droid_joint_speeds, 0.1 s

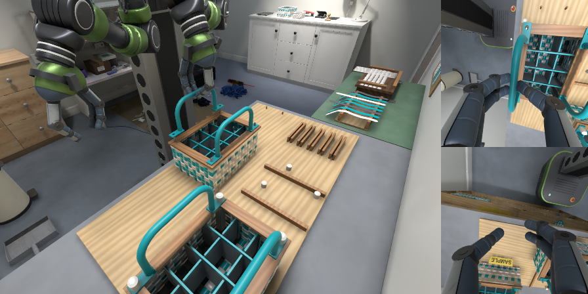R joints 55 -15 131 -12 -78 -163, 252 -504 999, 0 0 -100, -29 96 0, 34, tips 0 -26 146, 12 25 147, -12 25 147. L joints -61 26 87 -25 -97 -125, 360 -243 1021, -21 0 -98, 98 0 -21, 5, tips 0 10 144, 12 -12 146, -12 -13 146. Torso joints 736. Base. Camera 758 -616 1273, -50 59 -64, 77 63 -3

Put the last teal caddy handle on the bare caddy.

[0.00, 0.00, 0.00, 0.00, 0.00, 0.00, 0.73, 0.000, 0.000, 0.000, 0.000, 0.000, 0.000, 0.000, 0.000, 0.000, 0.07, 0.00, -0.08, 0.11, 0.06, 0.00, 1.00, 0.000, 0.000, 0.000, 0.000, 0.000, 0.000, 0.000, 0.000, 0.000, 0.000, 0.000, 0.000, 0.00]
